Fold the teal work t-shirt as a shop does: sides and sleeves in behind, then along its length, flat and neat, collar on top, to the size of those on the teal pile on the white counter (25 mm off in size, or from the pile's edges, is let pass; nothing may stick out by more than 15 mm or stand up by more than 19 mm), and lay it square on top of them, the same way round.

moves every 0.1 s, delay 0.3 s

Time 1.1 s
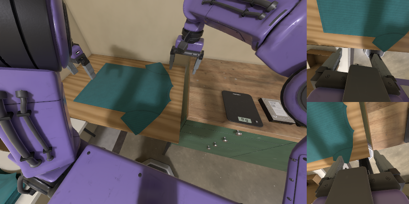C555 R533576347500600500594500467094e556523266 L418581346500600500594500467094e465509278 E519554

hold
E509497
E531490
E564480
E598469
E626460
E643455
E646454
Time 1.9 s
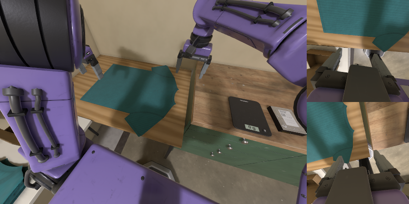C552 R550577340500600500588500453094e561524257 L436582356500600500588500453094e473510282 E527552

E635458
E610465
E576476
hold
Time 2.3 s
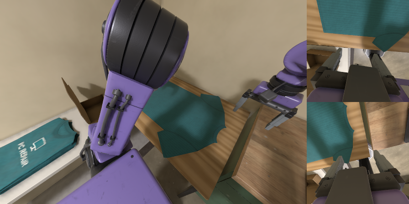C543 R597580300500600500555500416094e566527222 L505586369500600500555500416094e501513286 E556542

hold
hold
hold
hold
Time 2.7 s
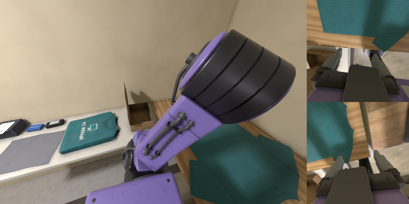C536 R617583255500600500518500402094e558530195 L560588354500600500518500402094e524516280 E579535

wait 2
E503508
E510530
E519554
E523568
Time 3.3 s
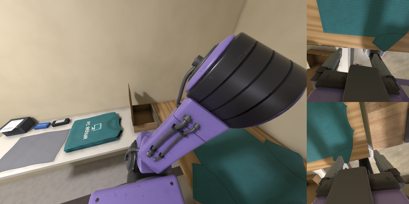C535 R618583254500600500517500401094e558530194 L561588353500600500517500401094e524516280 E580535

E520559
hold
hold
hold
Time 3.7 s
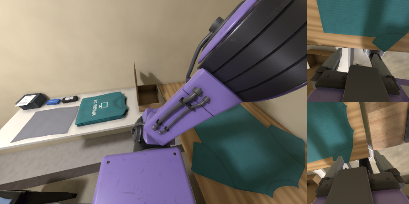C549 R619578246500600500509500400094e555525192 L571583350500600500508500400094e529511280 E585549

hold
hold
hold
hold
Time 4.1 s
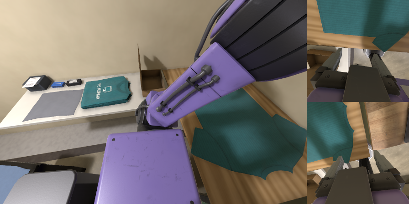C552 R620577244500600500507500400094e554524191 L574582349500600500506500400094e530509280 E586552

B500500498
B499500492
B499500482
B498500472
R500500498 L501499498 B498500463
B497500455
R500500498 B497500447
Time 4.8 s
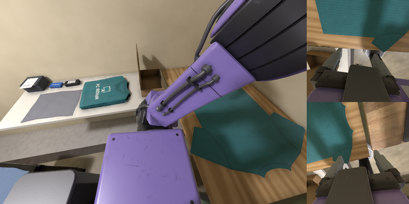C553 R620577244500600500507500400094e554524191 L574582349500600500506500400094e530509279 E586552

L500500499 B496500439
L500500499 B496500433
B495500427
R500499498 B495500423
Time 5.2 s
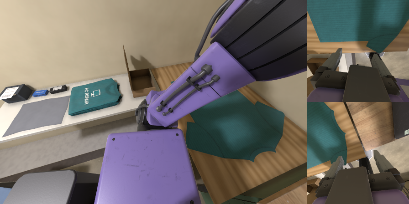C552 R620577244500600500507500400094e554524191 L574582349500600500506500400094e530509280 E586552

L500499499 B495500419
B495500417
B494500415
L500500500 B494500415
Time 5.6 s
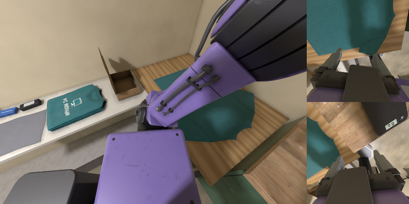C552 R620577244500600500507500400094e554523191 L574582349500600500506500400094e530509280 E586552

B494500415
B495500417
B495500419
B495500424
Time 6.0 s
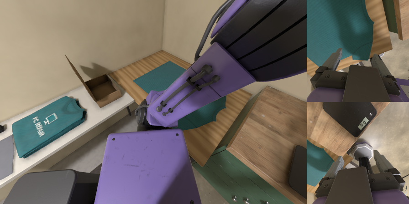C552 R620577244500600500507500400094e554523191 L574582349500600500506500400094e530509280 E586552

B495500429
B496500435
R499500501 B496500441
B497500449
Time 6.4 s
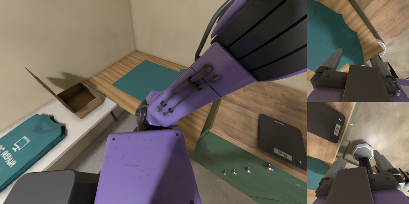C552 R620577244500600500507500400094e554523191 L574582349500600500506500400094e530510280 E586552

B497500458
L499500501 B498500467
B498500476
R499499502 L498500501 B499500485
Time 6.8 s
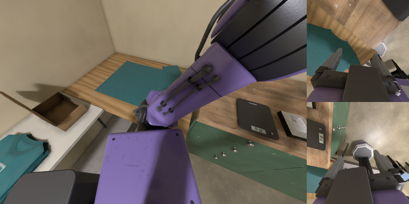C552 R620577244500600500507500400094e554523190 L574582349500600500506500400094e530510279 E586552

L498500501 B498500494
B491500499
B477500501
B462500500
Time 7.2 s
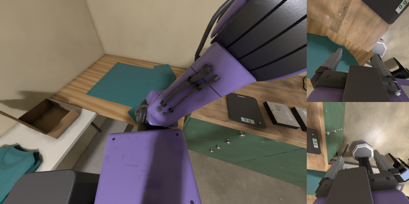C552 R620577244500600500507500400094e554523191 L574582349500600500506500400094e530509280 E586552

B450500499
B443500498
B439500498
R501501500 B440500498
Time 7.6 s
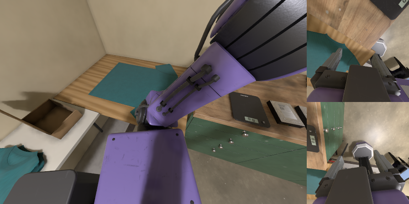C552 R619577244499600500507500400094e550524191 L573582349499600500507500400094e525509279 E586552

B446500499
B456500499
B469500500
B484500500
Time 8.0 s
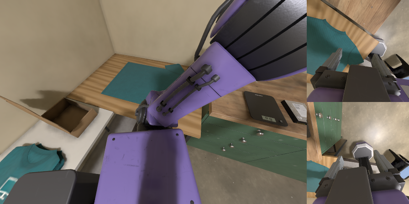C552 R620576244500600500507500400094e552524191 L574582349500600500506500400094e527509280 E586552

B496500503
B501500509
B501500519
B500500528
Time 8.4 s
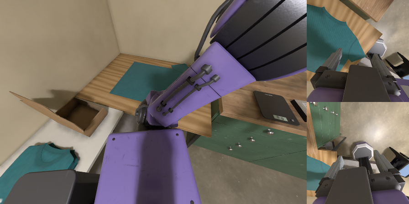C552 R620576244501600500506500400094e556524192 L574582349501600500506500400094e531509280 E586552

R496497502 L496499502 B500500536
R497498502 B500500543
L500500501 B500500550
B500500556
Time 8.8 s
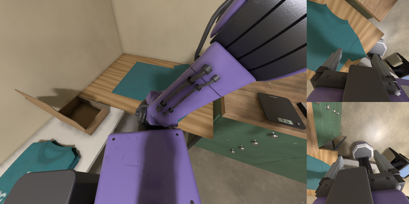C552 R620577244500600500507500400094e554524192 L573582349500600500506500400094e529509280 E586552

L499500500 B500500562
R499499501 B500500568
B500500573
R499500501 L499500501 B500500577
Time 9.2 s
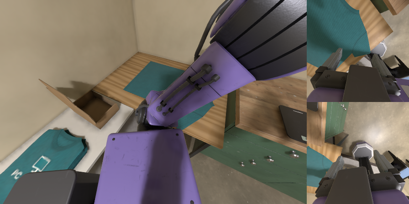C552 R620577244500600500507500400094e555524193 L573582349500600500506500400094e528509281 E586552

B500500580
B500500583
B501500585
B501500587
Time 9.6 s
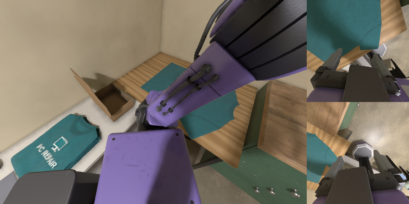C552 R620576245500600500507500400094e555524192 L573582349500600500506500400094e530509280 E586552

B500500587
R500500500 B500500586
B500500584
B500500583
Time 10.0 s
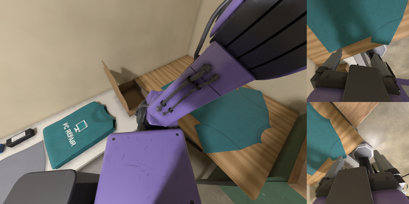C552 R620577245500600500507500400094e555524194 L573582350500600500506500400094e528509281 E586552

B500500580
B500500575
B500500570
B500500565
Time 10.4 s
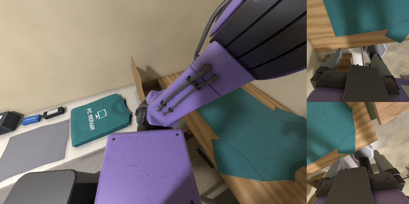C552 R620577245500600500507500400094e554524192 L573582349500600500506500400094e529509280 E586552

B500500560
B500500553
R500500499 B500500546
L501499499 B501500538
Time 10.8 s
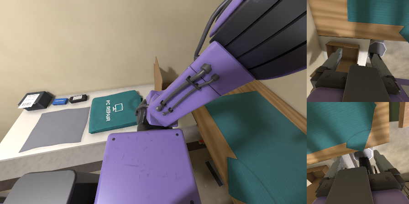C552 R620577245500600500507500400094e554524192 L573582349500600500506500400094e529509280 E586552

L501499498 B501500530
R501500498 B500500522
B500500514
R500499498 L500500499 B501500507
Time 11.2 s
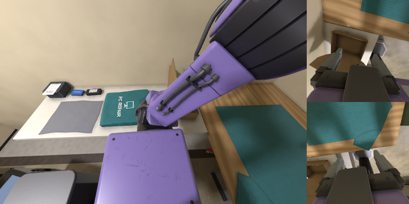C552 R620577245500600500507500400094e555524192 L573582349500600500506500400094e530509280 E586552

B509500507
B523500516
B539501527
R506504502 B550502536
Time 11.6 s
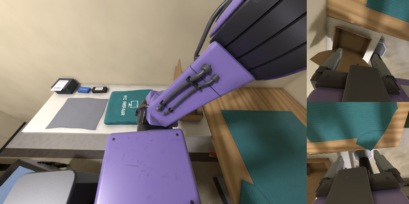C552 R620577244500600500507500400094e555524192 L574582349500600500506500400094e530509280 E586552

B555502538
L501501502 B552502534
B542501528
B526501518
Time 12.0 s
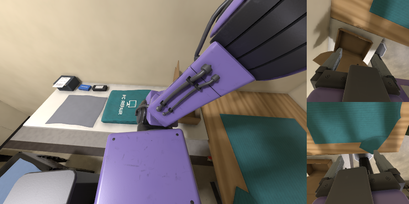C552 R620576244500600500506500400094e555524192 L574582349500600500506500400094e530509280 E586552

L496497498 B510500507
R495497498
hold
hold
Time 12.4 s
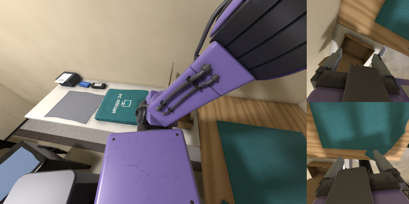C552 R619577244499600500507500400094e553524191 L573582349499600500507500400094e528509280 E586552

R502501500
hold
hold
hold
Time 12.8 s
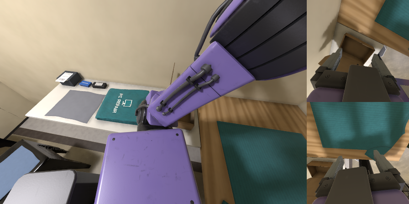C552 R620576244500600500506500400094e555524192 L574582349500600500506500400094e530509280 E586552

hold
hold
hold
E497500
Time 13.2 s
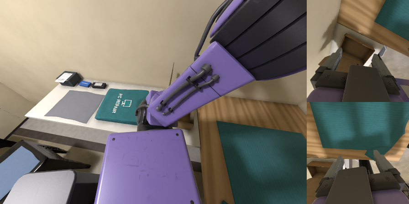C552 R620577244500600500507500400094e554524191 L574582349500600500506500400094e530509280 E586552

E483501
E457503
E425505
E393507
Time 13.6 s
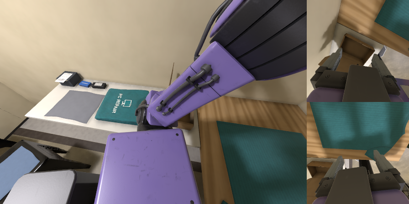C552 R620577244500600500507500400094e554524191 L573582349500600500507500400094e529509280 E586552

E367509
E348511
E338511
E337511
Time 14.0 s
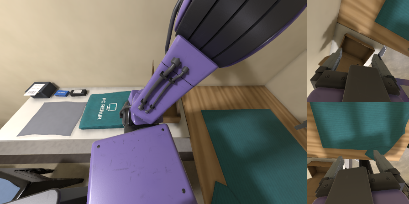C553 R612576274500600500531500405094e562523207 L541582364500600500531500405094e516509286 E571553

E346511
E363510
E389508
E421505
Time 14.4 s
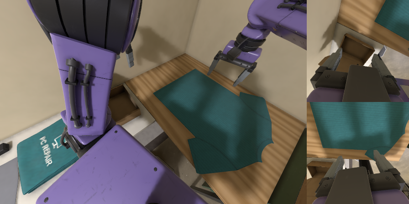C556 R562575335500600500583500444094e563522251 L451581363500600500583500444094e478508286 E534556

hold
hold
hold
hold
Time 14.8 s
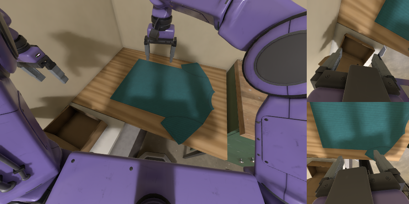C558 R499575353500600500600500495094e544522282 L389580319500600500600500495094e453507267 E503558

hold
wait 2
R505504492500496500460 L505503505500498500460
R511509483500492500460 L509506511500496500460
R517514475500489500467 L514510517500494500460
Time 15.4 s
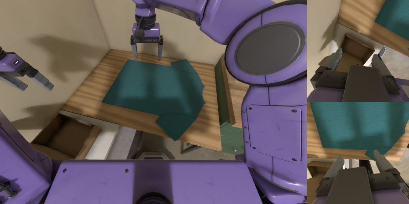C558 R493575353500600500600500499094e541522284 L385580315500600500600500499094e451507265 E500558

R520517471500487500500 L517511519500493500486
R521520468500485500500 L519513521500492500500
R522522467500483500500 L519515522500492500500
R523524465500482500500 L519518523500491500500
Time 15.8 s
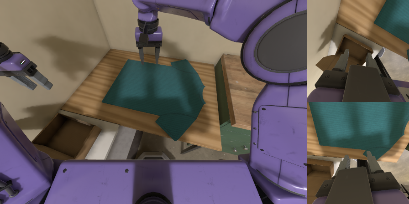C558 R497578347500600500600500508050e548515278 L389582318500600500600500504050e453509268 E500558

R523525464499481500500 L519520524500490500500e501505508
R524527463499480500500 L521522524501490500500e495501505
R524529463499479500500 L521523524501489500500e493501505
R524530463500479500500 L520525523501489500500e492502507
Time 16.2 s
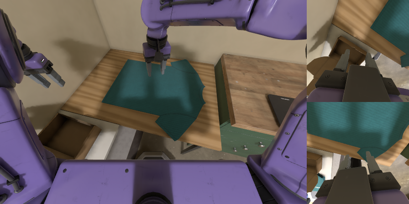C558 R504585337500600501597500525050e555511273 L394587325500600499599500512050e455511271 E500558

R523532464500478499500 L520526522500489500500e493505510
R522533466500478499500 L519529521500489500500e491505511
R521534467499477499500e527504499 L518530520500488500500e493507513
R520535468499477500500 L517532519501488500500e491507513
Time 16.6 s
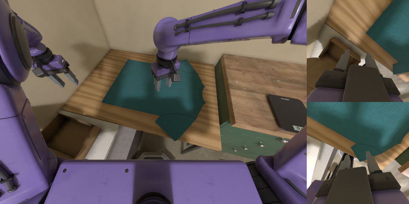C558 R513596323499600500586500551050e568508267 L402596334500600500596500527050e452512274 E500558

R519536469499477500500 L517533518501488500500e493509515
R518536472500477500500 L516534516501488500500
R517536474500478500500 L514535514500489500500e497513518
R515536476500478500500 L513536513500489500500e495513517
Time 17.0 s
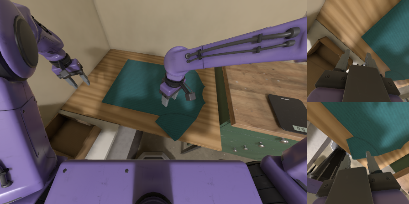C558 R520608312500600500569500572050e577509267 L408606341500600500592500540050e450515279 E500558

R513536478500479500500 L511536512500489500500
R512535480500479500500 L510536510501489500500
R511534482500480500500 L509535508501490500500
R509532484500481500500 L508534507501490500500
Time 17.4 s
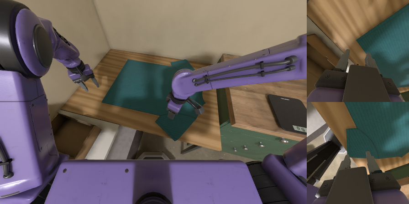C558 R525619304500600500551500586050e580511269 L413617345500600499586501551050e449518284 E500558

R508531486500482500500e495510517 L507533505500491500500
R507529488500484500500e493510517 L506532504500491500500
R505527490500485500500e492510517 L505530503500492500500
R505524492500487500500 L505527502500493500500
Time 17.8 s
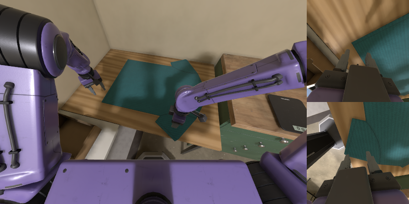C558 R529632297500600500526500597050e580515275 L416631349500600500578500562050e449526291 E500558

R504521493500488500500 L504523501501494500500
R502514496500492500500 L502515501
hold
L500502500
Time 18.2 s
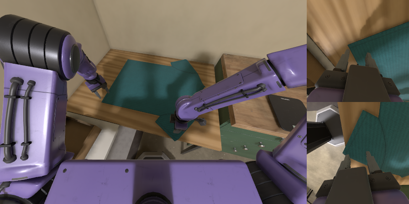C558 R531640294500600500510500600050e578517279 L418640350500600499573501569050e449530294 E500558

hold
hold
R501501500 L500501500
R501503501 L500503500
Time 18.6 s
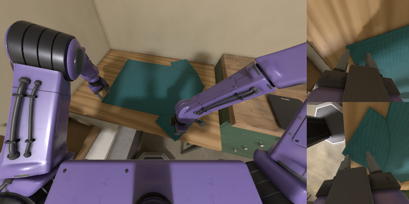C558 R531644293500600500503500600050e576519282 L418644350500600500570500571050e449532296 E500558

R501505502 L501506500
R501506503 L501507500499500500500
R501507502500500499500 L501507500
R501507502 L501506500
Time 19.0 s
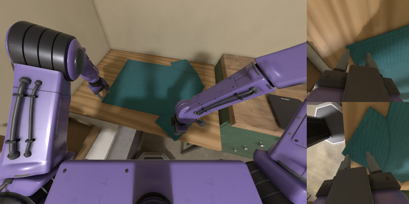C558 R531644293500600500503500600050e576519282 L419644350500600500570500571050e449532296 E500558

R501507501 L501507500
R501507500 L501507500
R501507500 L500507500
R500507500 L500507500
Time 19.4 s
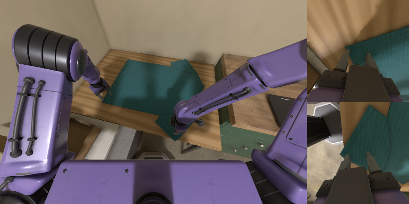C558 R532647294500600500503500600050e573520284 L419647350500600499570501571050e449534297 E500558

R499507500 L500507500
R500507500 L500507500
R500506500 L500506500
R500506500 L500506499
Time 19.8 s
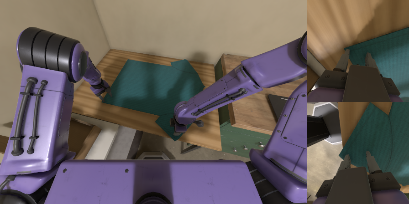C558 R532649294500600500503500600050e572521285 L419649350500600499570501571050e448535298 E500558

R500506500 L500506500
R500506500 L500506500
R500505500 L500506500
R500500500 L500500500
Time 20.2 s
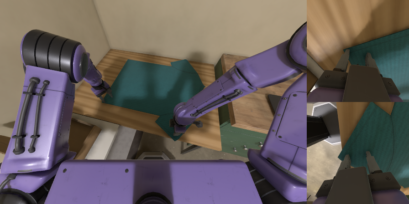C558 R532652294500600500503500600050e569522287 L419652350500600499570501571050e448537299 E500558

hold
hold
hold
hold
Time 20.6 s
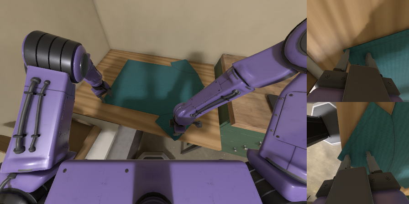C558 R532652294500600500503500600050e568522288 L419652350500600500570500571050e448537300 E500558

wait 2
R500501500 L500501500
L500502500
R500502501 L501502501
R501502502500500500496 L502502501500500500495
R501502503 L503503502
R500502504500500500495 L503503503500500500496
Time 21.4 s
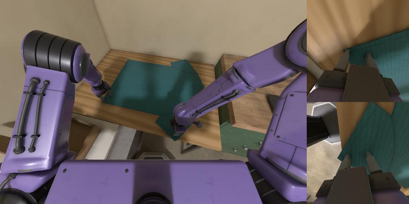C558 R532652294500600500503500600050e568522287 L419652350500600500570500571050e448537299 E500558

R500502505 L503503503
R500502505500500500495 L503503503500500500495
R500502505 L503503504
R500502505500501500496 L503503504500500499495
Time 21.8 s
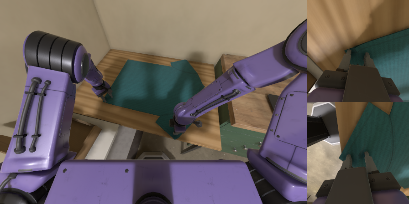C558 R532652295500600500503500600041e569522288 L420652351500600500570500571041e448537300 E500558

R500502505 L503503504
R500502505500500500495 L503503503499500500495
R500502505 L503503503
R501502505500500500495 L503503503500500500496
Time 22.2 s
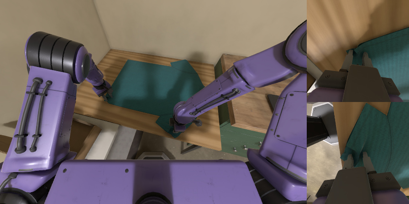C558 R532652296500600500503500600032e569523288 L420652352500600500570500571031e448538300 E500558

R501502505 L504503503
R500502505500500500495 L504503503500500499495
R500502505 L503503503
R500502505500500500495 L503503503499500500495
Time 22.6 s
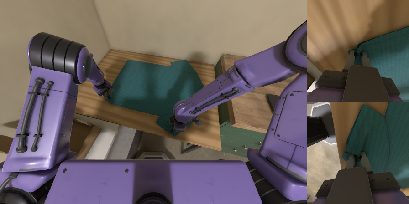C558 R532652297500600500503500600022e570523289 L421652353500600500570500571022e449538300 E500558

R500503506 L503503504
R500502506500500500494 L504503504500500500494
R500502505500500500494 L503503503500500500494
hold
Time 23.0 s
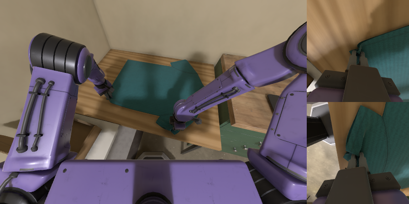C558 R532652298500600500503500600012e571524289 L422652353500600500570500571013e449539300 E500558

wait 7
R500503501
hold
R500502501
hold
L500504501
